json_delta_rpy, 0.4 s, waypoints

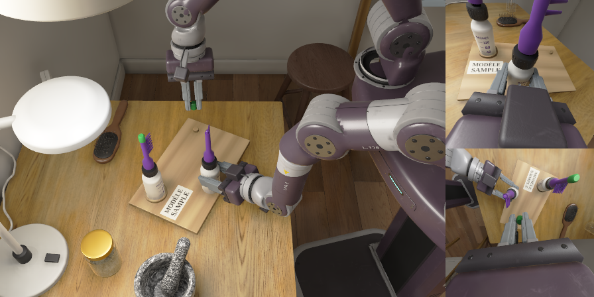R 476 -242 1033, 3 16 -99, 99 -15 1, 14. L 455 -186 825, 58 -71 -40, -78 -63 0, 47. Base. Camera 557 442 1765, -12 -59 -80, -97 23 -2

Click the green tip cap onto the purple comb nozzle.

{"right": {"position": {"x": -17.6, "y": 49.4, "z": -8.1}, "rotation": {"roll": 0.2, "pitch": 0.2, "yaw": 18.8}, "grip": 0.00}, "left": {"position": {"x": 0.0, "y": 0.2, "z": -0.1}, "grip": 0.46}}
